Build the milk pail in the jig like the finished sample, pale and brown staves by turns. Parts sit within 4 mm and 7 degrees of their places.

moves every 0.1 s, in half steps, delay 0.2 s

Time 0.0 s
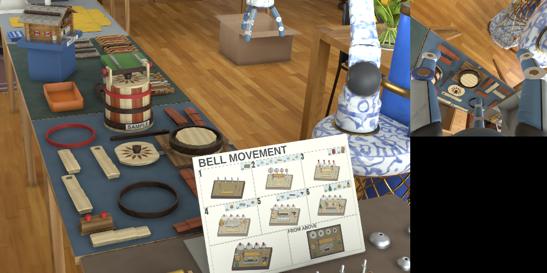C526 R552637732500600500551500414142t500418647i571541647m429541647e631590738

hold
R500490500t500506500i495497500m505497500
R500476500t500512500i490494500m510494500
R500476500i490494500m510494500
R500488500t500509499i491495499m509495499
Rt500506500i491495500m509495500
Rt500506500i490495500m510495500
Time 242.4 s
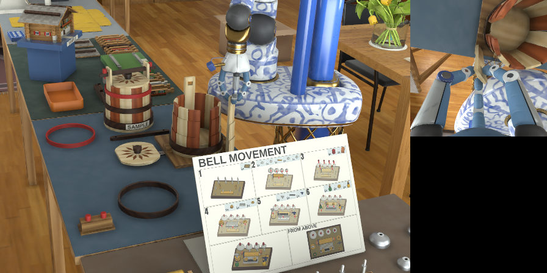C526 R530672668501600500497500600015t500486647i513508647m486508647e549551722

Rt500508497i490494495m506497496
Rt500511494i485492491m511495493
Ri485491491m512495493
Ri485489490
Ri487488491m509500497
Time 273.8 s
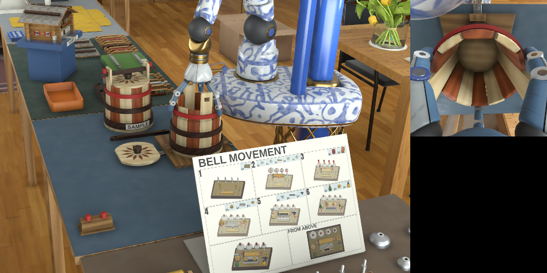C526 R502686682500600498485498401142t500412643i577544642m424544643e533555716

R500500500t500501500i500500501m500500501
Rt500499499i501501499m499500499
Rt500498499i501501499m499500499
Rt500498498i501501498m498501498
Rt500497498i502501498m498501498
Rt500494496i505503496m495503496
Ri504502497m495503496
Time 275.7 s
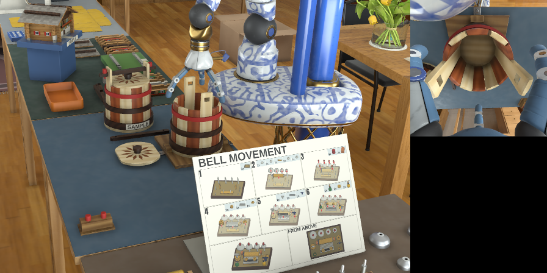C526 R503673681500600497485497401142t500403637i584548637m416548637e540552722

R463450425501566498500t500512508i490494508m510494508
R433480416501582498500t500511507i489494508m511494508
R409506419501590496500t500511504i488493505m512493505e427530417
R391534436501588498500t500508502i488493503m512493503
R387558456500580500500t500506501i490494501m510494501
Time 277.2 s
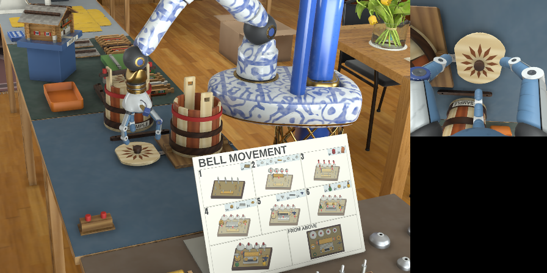C526 R457706664503600501401503512090t500440647i543525647m457525647e504582691

R501500502t500510500i489494500m511494500
Rt500509500i491495500m506497500
Rt500511500i495497500m505497500
Rt500512500i497498500m503498500
Rt500512500
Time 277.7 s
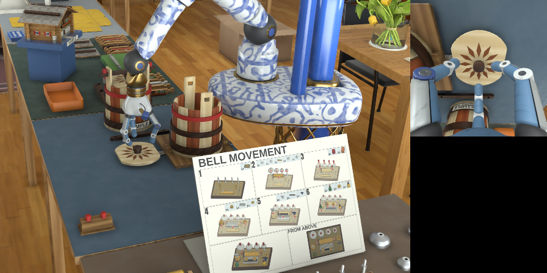C526 R456708664502600500401502514060t500454647i529517647m470517647e502584690

Rt500502499i496497499m504497499
Rt500504498i492495497m509495497
R500500500t500502500i499499500m501500500
R498508501t500508499i495498498m505498498
R499520502t500511498i491495497m508495497
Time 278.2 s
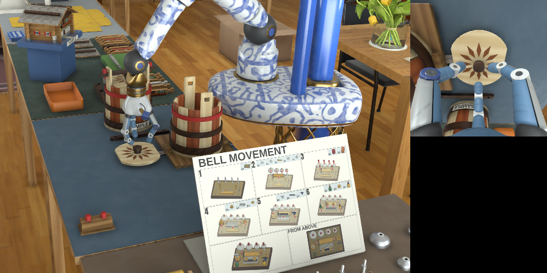C526 R456708665502600500401502514042t500465646i523513645m477513645e502584690

R499532502t500501501i504502501m496502501
R501540502
R500532500501502502500t500495502
R500520500
R500508500500500500500
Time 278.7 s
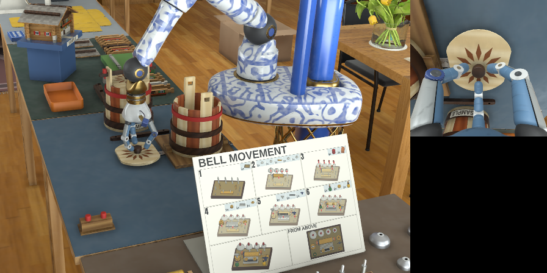C526 R456715665502600500401502514042t500470647i525514646m475514646e500588689

hold
hold
Rt500504500i497499500m502499500
Rt500509500i492496500m507496500
Rt500513500i489494500m510494500
Rt500506500m510494500
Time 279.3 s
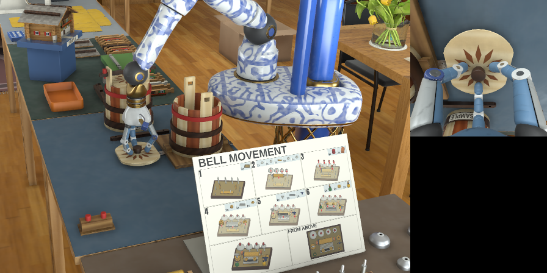C526 R456717665502600500401502514045t500470647i527515647m473515647e499590688

Rt500506500i495497500m505497500
Rt500502499i499499499m501499499
Rt500508497i493496496m506497496
Rt500512495i487492493m513493493
Rt500514494i483490491m516491492
hold
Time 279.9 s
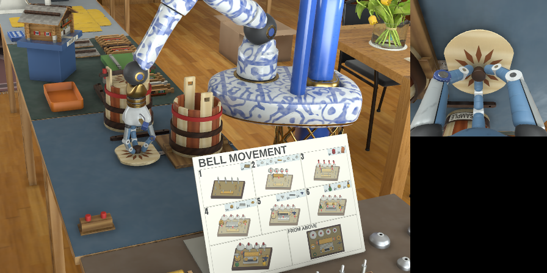C526 R456717665502600500401502514024t500480647i518510647m482510646e499590688

Rt500512494
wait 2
R500492500
R500482500
R502458501500506500500
R505432503500514500500
R509400503500524500500
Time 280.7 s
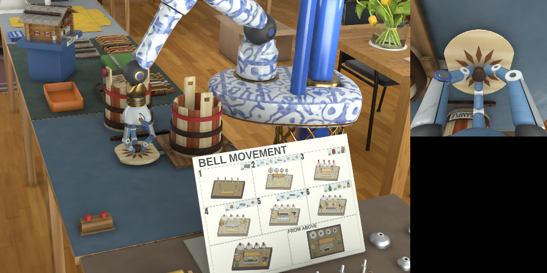C526 R456716665502600500401502514022t500482646i517510646m483510646e500589689

R516380506502532499500
R528368509502540499500
R541364513500548500500
R556366519500554500500
R569374523501556498500
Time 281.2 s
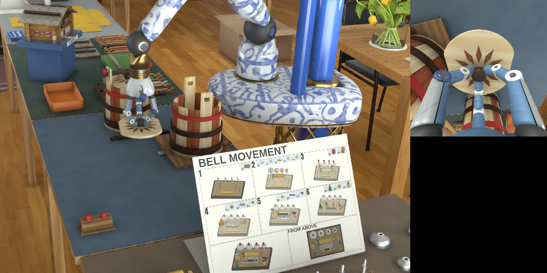C526 R459690666502600501407501536022t500482646i517510646m483510646e513573694

R586388529501562498500
R598400534502568499500
R609422538502578499500
R612446540501586498500
R601480537501588498500
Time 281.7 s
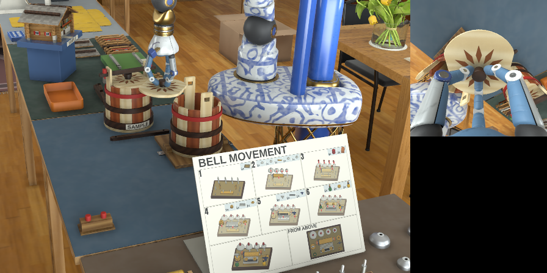C526 R478659672501600500438501578022t500482646i517510646m483510646e537555712

R582504530501584498500
R555518517501566498500
R530518510501544498500
R511512503502522499500
hold
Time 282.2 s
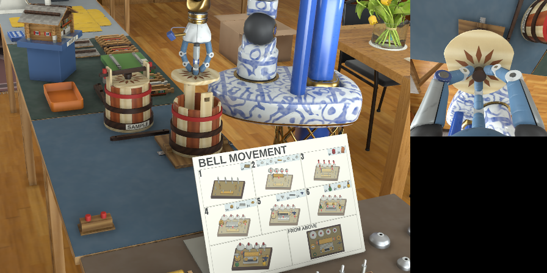C526 R501655681501600500504500600022t500482646i517510646m483510646e549551733

hold
hold
hold
R499502502499500498500
R499508502
R498514501
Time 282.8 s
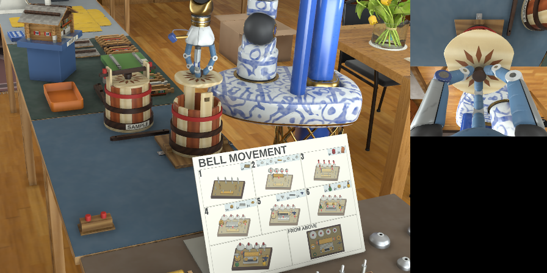C526 R503656681501600501514499599022t500482646i517510646m483510646e549551732

R498520501500502500500
R498526501
R501530502
R500538500
R500544500500500500500
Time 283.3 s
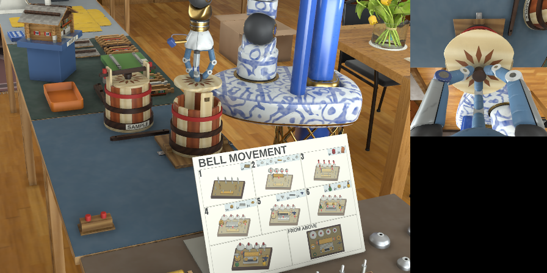C526 R502661681502600500515499599022t500482646i517510646m483510646e547551729

R500546500
R500540500
R501530502m515493492
R501522502
R500514500
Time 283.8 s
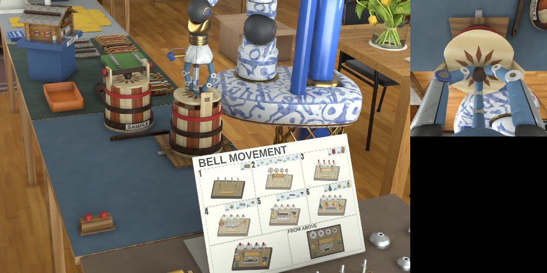C526 R502672681502600501515499599022t500482646i517510646m483510646e544552721

R500508500
R500502500
hold
hold
Rt500506498i492495496m507496497
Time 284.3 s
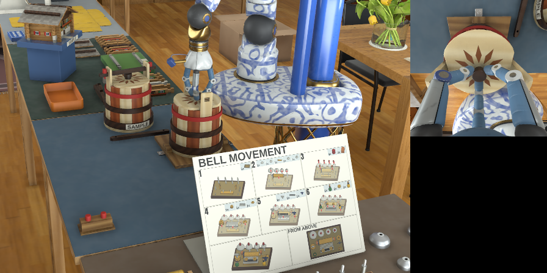C526 R502676682502600500515499599022t500482646i517510646m484510646e543553718

Rt500499500i499500500m501500500
Ri501500500m499500500
R500500500t500499500i501501500m499501500
Rt500498500i502501500m498501500
Rt500497500i502501500m498501500
Rt500492500i506503500m494503500
Ri505503500
Rm496502500
hold
R500494500
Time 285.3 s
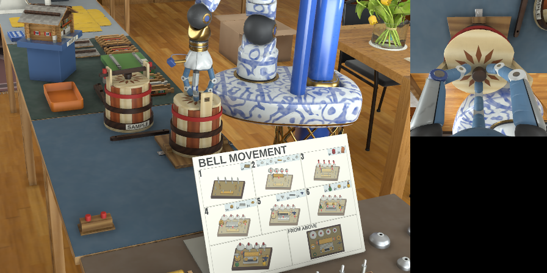C526 R502676682502600500515499599036t500474647i523513647m478513646e543553718

R500484500
R498468499
R494452493
R480450481
R459464466
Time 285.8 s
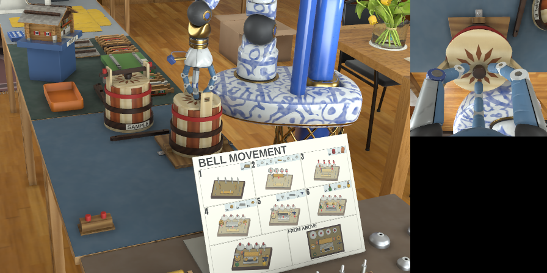C526 R502672681502600500515499599040t500472647i524514647m476514646e544552721

R432492460500496500500t500502499i498498499m502499499
R406522459500488500500t500506498i492495497m507496497e451528412
R389544470500478500500t500502499i497498499m502499499
R381560485499466502500t500506499i493496498m506496498
R380570504497458503500t500498501i503502502m497501502
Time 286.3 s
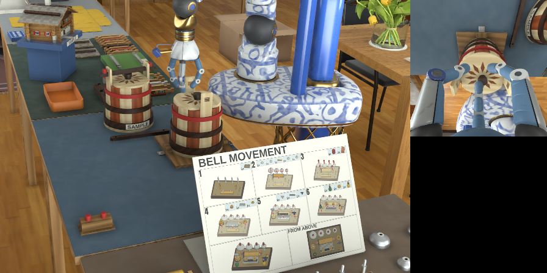C526 R489667673503600500511499599036t500474646i522513646m478513646e539555713

R381574514497454503500
R385578521497452505500
R390580531497450505500
R397584541497448505500
R404586549499446504500
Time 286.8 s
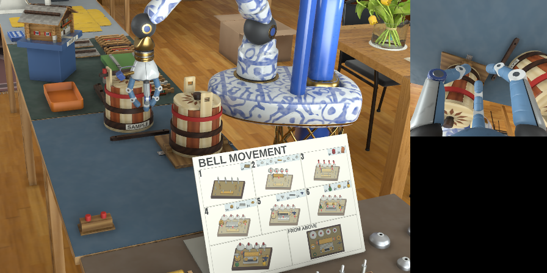C526 R459685673502600500476501597035t500474646i522512647m478512646e515569697

R419586557499444504500
R437580562499444504500
R458564556497452505500
R477544542499466504500
R491526526499480502500
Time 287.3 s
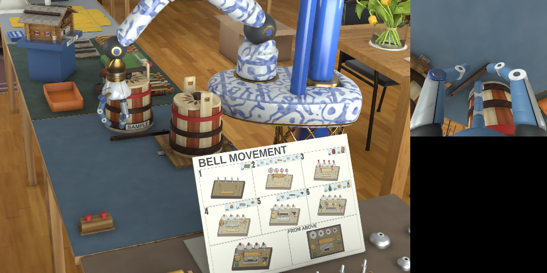C526 R436706686501600499433501575036t500474646i522513647m478513646e492586702

hold
hold
hold
hold
hold
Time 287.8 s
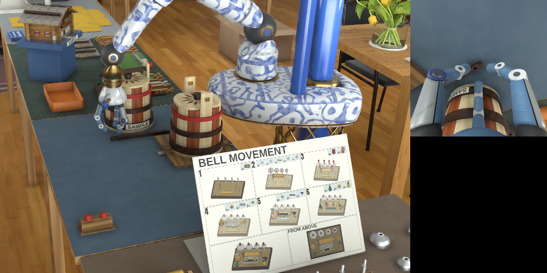C526 R433713692499600498422501562036t500474646i522513647m478513646e487590707

R501510502i498499499m501500500
R501520502t500504499i493496498m506497498
R501532502501500502500t500501500i498499500m502499500
R501538502t500503499i497498499m504498499
R501532502t500507498i492495497m508495497
R498520501t500501500i499499500m501499500
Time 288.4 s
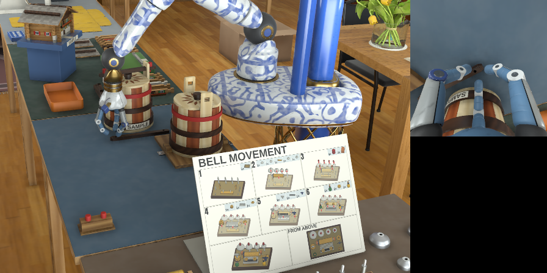C526 R433718692499600498422500562029t500476646i519511646m481511646e486592706

R500510500t500504499i495497498m505497498
Rt500496502i506504502m495503502
hold
Rt500499501i501501502m499501502
Rt500507500i495497501m504498501
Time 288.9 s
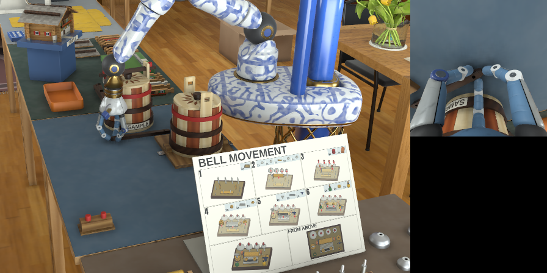C526 R433722692498600498422500562023t500479646i516509645m484509645e484595706

Rt500504500i498499500m502499500
Rt500505499i495497498m505497498
Rt500501500i498499500m502499500
Rt500504500i497498500m503498500
Rt500501500i500500501m501500500
Rt500504498i495497497m505497497
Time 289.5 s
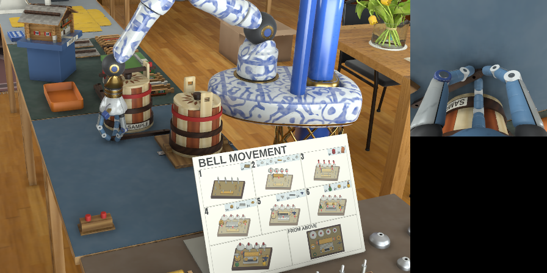C526 R433722692498600498422500562018t500483646i514508646m485509647e484595706

Rt500507496i491495494m510494494
Rt500508496i489494494m511493494
Rt500509496m511493494
hold
Ri491495495m510492494
Rt500509496
Ri490495495m511491494
R500498500i490494495
R500492500t500510495m511491493
R500484500i490494494m512491493
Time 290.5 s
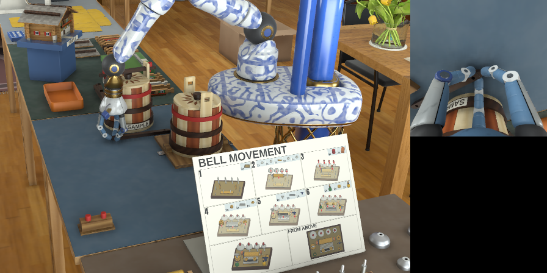C526 R433722692498600498422500562014t500484646i512507645m487508645e484595706

R501470498502498499500m512490493
R502458493502494499500t500511495i489494494m512490492
R504448478502480499500
R506444458504462499500m513490492
R521444429504440499500t500512494m514490491
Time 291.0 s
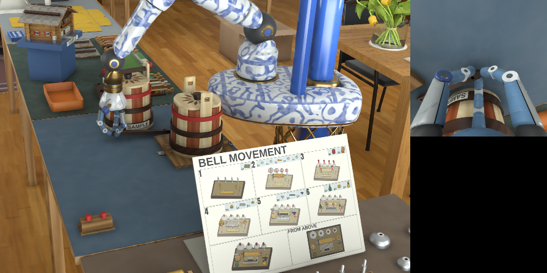C526 R433716691498600499421499561013t500484646i511506644m487508646e487592705

R539448405506426498500i491495495
R560452393506424498500m514489491
R574454392506430498500
R588454395506438498500
R595456397505442496500
